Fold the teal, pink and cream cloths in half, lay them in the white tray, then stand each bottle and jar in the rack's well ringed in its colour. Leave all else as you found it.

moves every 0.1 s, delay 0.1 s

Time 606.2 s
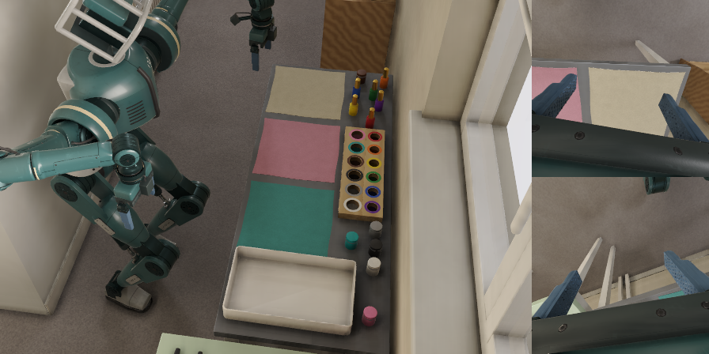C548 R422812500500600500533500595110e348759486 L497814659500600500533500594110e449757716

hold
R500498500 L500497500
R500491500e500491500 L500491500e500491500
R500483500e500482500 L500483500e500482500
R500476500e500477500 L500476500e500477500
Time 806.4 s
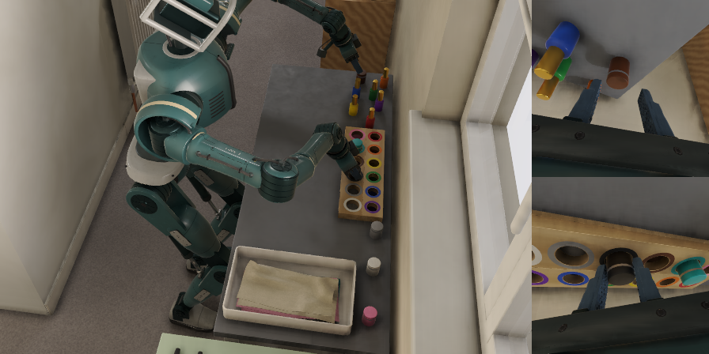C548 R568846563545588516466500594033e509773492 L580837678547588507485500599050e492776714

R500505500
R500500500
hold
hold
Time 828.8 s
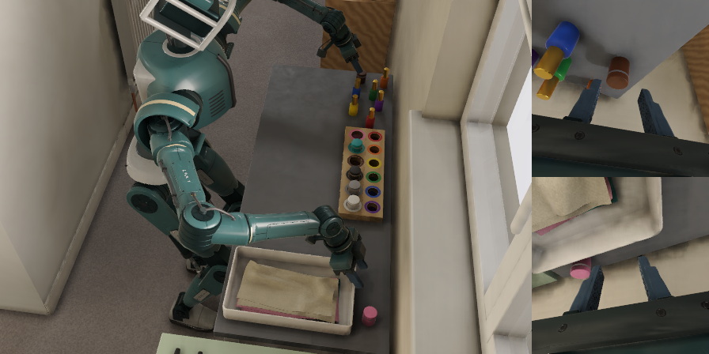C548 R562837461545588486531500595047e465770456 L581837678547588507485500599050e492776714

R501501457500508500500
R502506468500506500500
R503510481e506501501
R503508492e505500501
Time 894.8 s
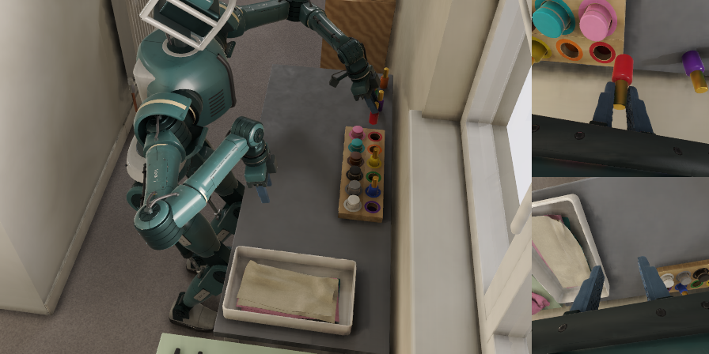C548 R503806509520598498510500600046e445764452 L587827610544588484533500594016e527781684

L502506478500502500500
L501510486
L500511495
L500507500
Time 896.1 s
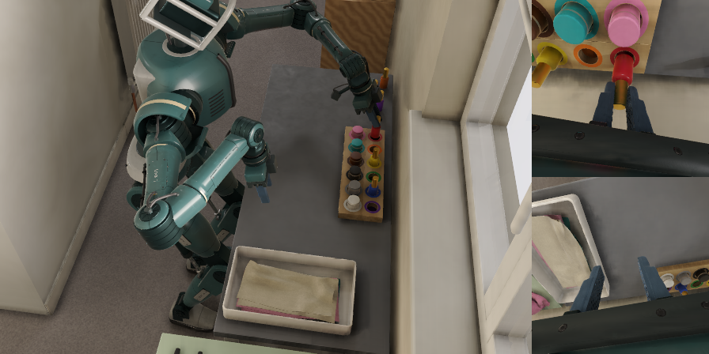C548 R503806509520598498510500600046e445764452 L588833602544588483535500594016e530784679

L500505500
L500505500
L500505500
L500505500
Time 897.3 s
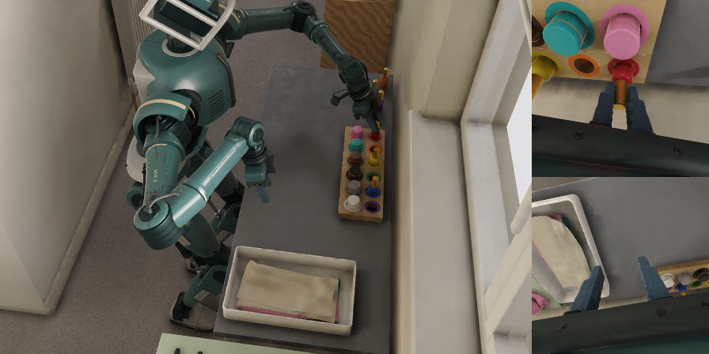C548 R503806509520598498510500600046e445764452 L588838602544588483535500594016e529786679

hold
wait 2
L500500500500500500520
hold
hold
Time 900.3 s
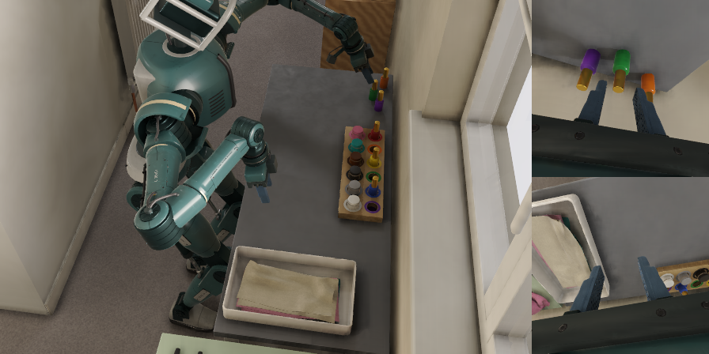C548 R503806509520598498510500600046e445764452 L588831655547588498504500600036e506779706

hold
L501502500
L503505499
L504508499
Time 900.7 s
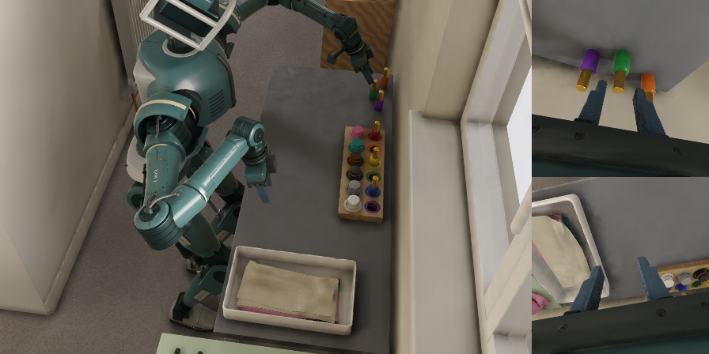C548 R503806509520598498510500600046e445764452 L588832655547588498504500600036e506779706

L505510499
L506510499
L506510500
L505510500
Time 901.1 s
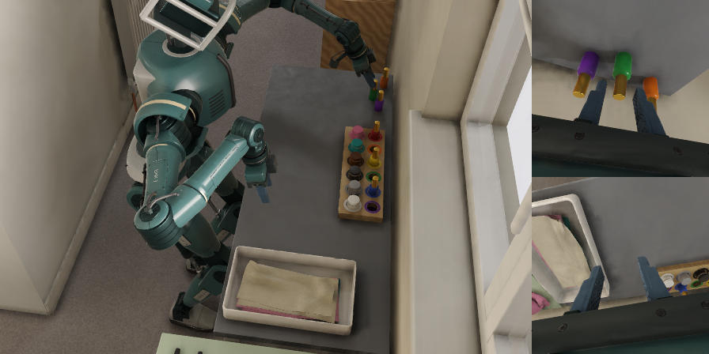C548 R503806509520598498510500600046e445764452 L591836655547588498504500600036e508781704

L505510500
L505509499
L504506500
L502503500
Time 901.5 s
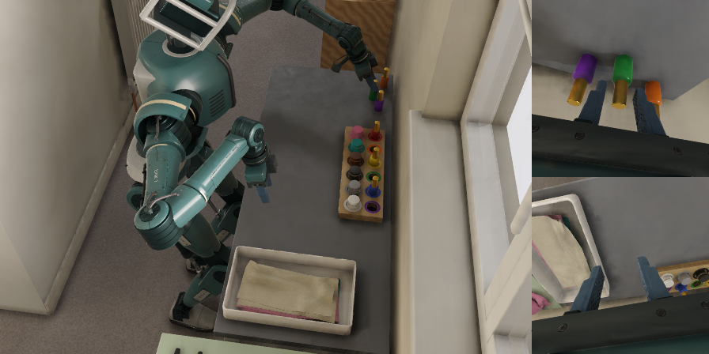C548 R503806509520598498510500600046e445764452 L593840655547588498504500600036e509782703

hold
hold
hold
L500500500500500500464
hold
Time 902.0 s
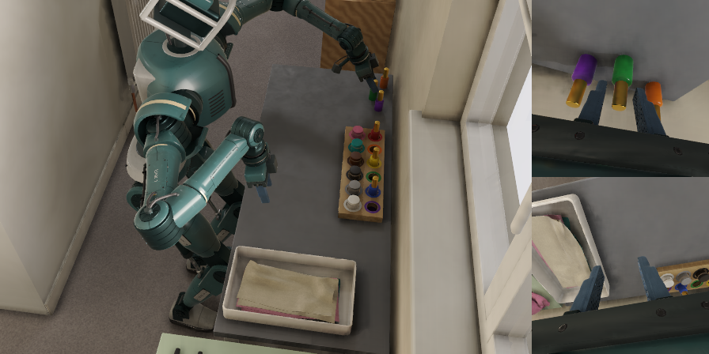C548 R503806509520598498510500600046e445764452 L593840655547588498504500600033e509782703

hold
hold
hold
hold
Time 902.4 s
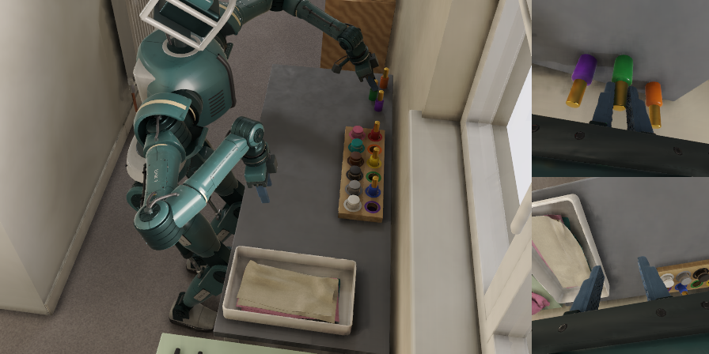C548 R503806509520598498510500600046e445764452 L593840655547588498504500600016e509782703

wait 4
L500499500
L500498500
L500496500
L500496500
L500495500
L500494500
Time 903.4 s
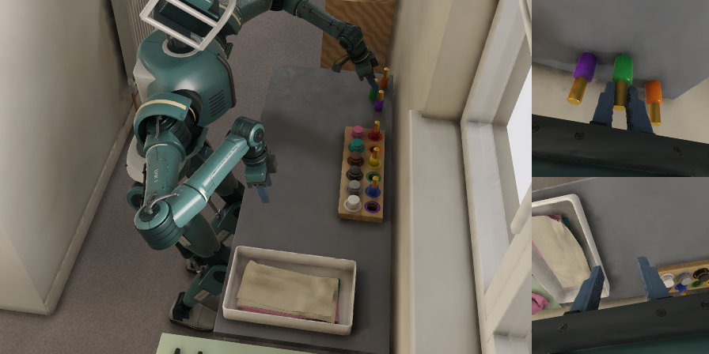C548 R503806509520598498510500600046e445764452 L593839655547588498504500600016e509782703

L500492500
L500491500
L500489500
L499486500e500492501
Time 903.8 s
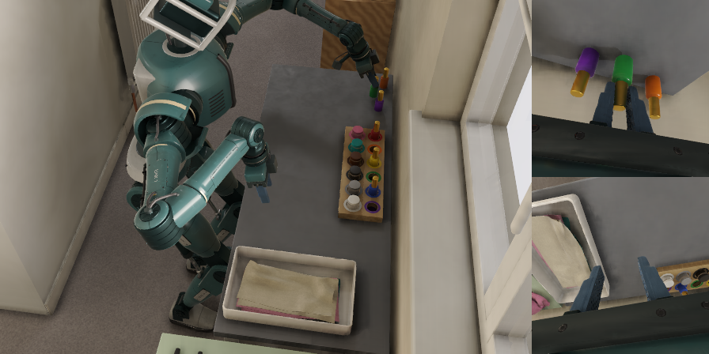C548 R503806509520598498510500600046e445764452 L593835655547588498504500600016e509781703

L499480500
L500475500
L501473500500500501500
L500473499
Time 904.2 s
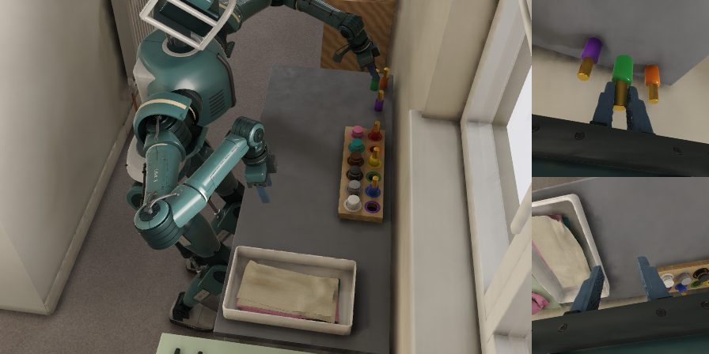C548 R503806509520598498510500600046e445764452 L593826655547588498504500600016e509777704

L500472497
L499474493
L499483485500501500500
L498491477500503500500
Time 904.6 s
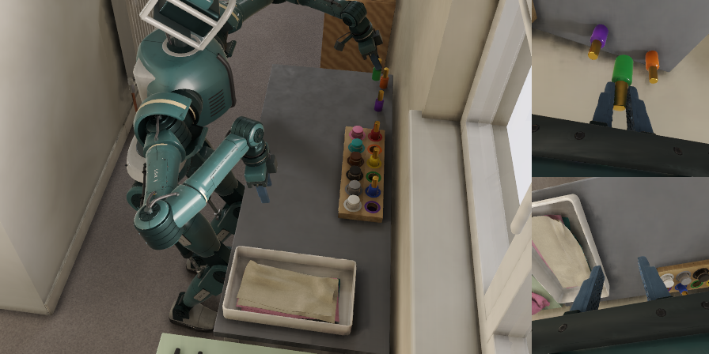C548 R503806509520598498510500600046e445764452 L593815653547588498504500600016e511775702

L497497473500504500500
L497499472500504500500
L497500472500504500500
L497500472500504500500e511497490
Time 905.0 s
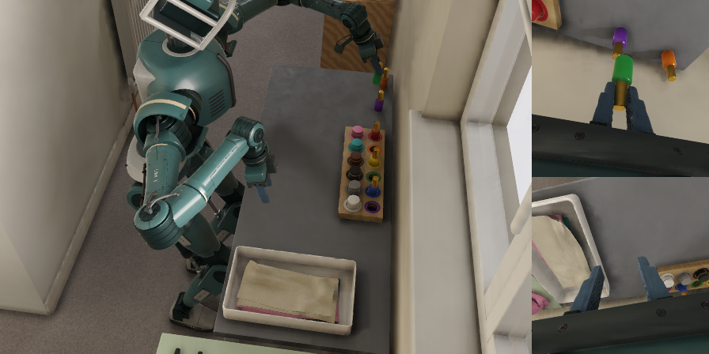C548 R503806509520598498510500600046e445764452 L592814643546589496509500600016e515775699

L497500472500504500500
L497499471500504500500
L497500471499504500500
L497500472499504500500
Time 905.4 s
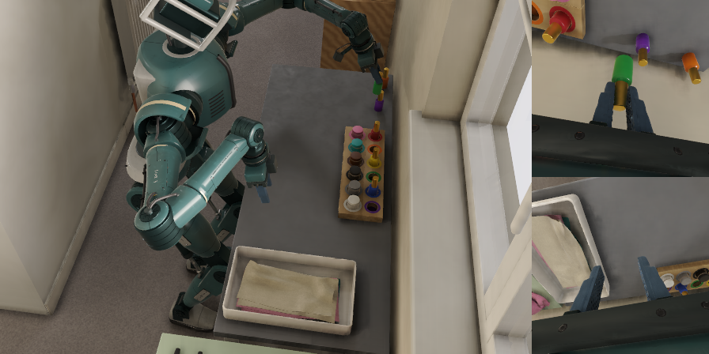C548 R503806509520598498510500600046e445764452 L590814630546589493515500599016e521775693

L496500472500504500500
L496500472500504500500
L497500472500504500500
L497500472500504500500
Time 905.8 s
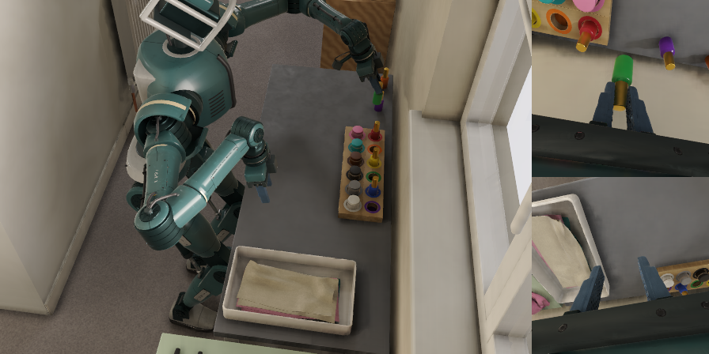C548 R503806509520598498510500600046e445764452 L588814618545589490521500598016e526776686

L497500472500504500500
L497500472500504500500
L497500472500504500500
L496499472500504500500
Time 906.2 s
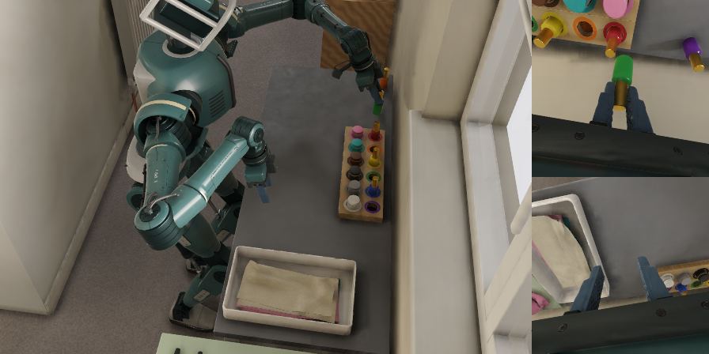C548 R503806509520598498510500600046e445764452 L587814606544589487527500596016e531776679

L496499472500504500500e509498481
L497500472500504499500e509496480
L497501472500504499500
L496500473500504500500
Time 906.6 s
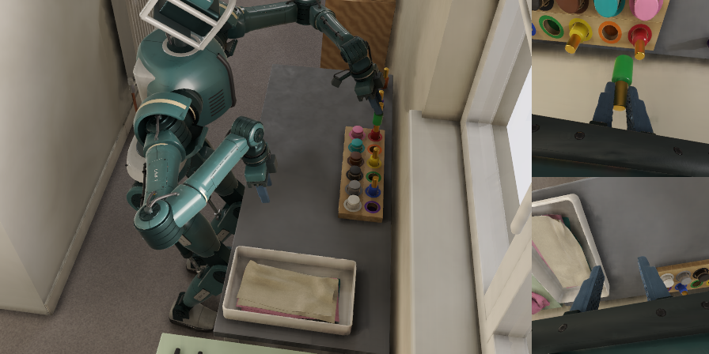C548 R503806509520598498510500600046e445764452 L586814594544588485533500595016e535776670

L496499472500504500500
L497500472500504500500
L497500472500504500500
L496500472499504500500
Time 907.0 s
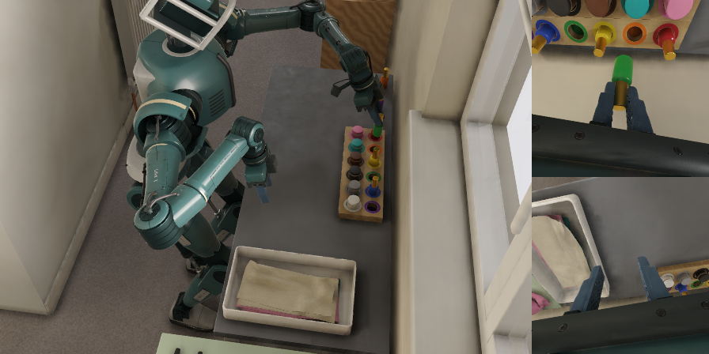C548 R503806509520598498510500600046e445764452 L584814582543589483538500593016e538776661

L496500472499504500500
L496500472500504500500
L497500472500504500500e504496476
L497500472500503500500
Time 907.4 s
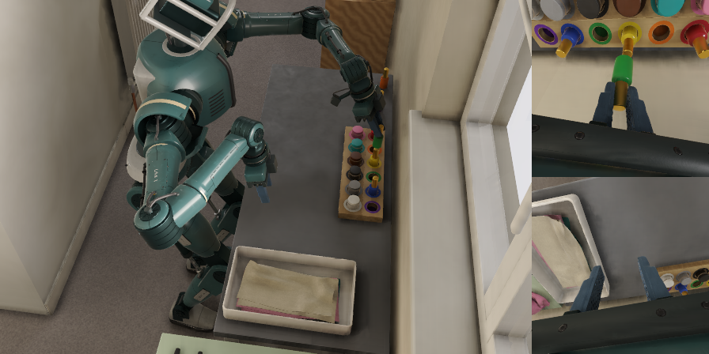C548 R503806509520598498510500600046e445764452 L582814570542589480543500590016e539775651

L497504474500503499500
L497510477500503499500
L498519487500502500500
L499525495
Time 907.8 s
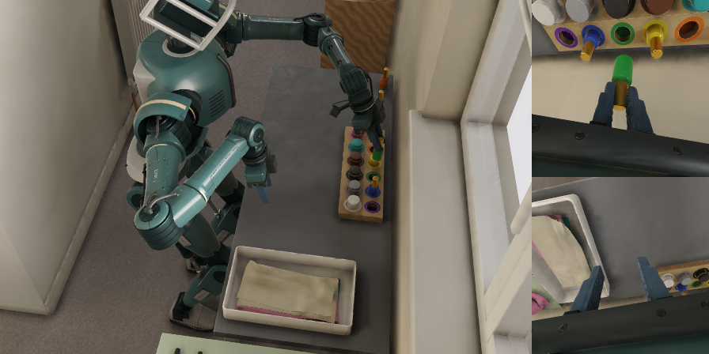C548 R503806509520598498510500600046e445764452 L581817560541588478547500588016e540777644

L500528500
L500526500
L500522500
L500516500
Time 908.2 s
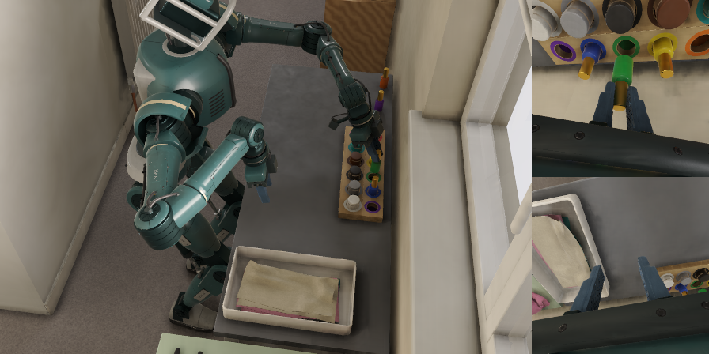C548 R503806509520598498510500600046e445764452 L581828559541589478547500588016e539783644

L500508500
hold
hold
hold
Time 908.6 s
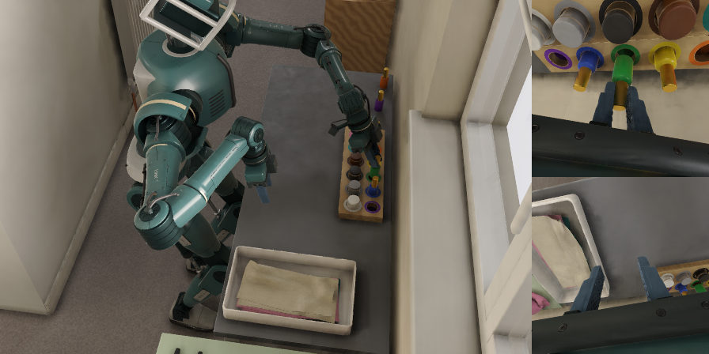C548 R503806509520598498510500600046e445764452 L581832559541589478547500588016e539784644

L500500501
L500501501
L500503500
L499505500
L499505500e500499501
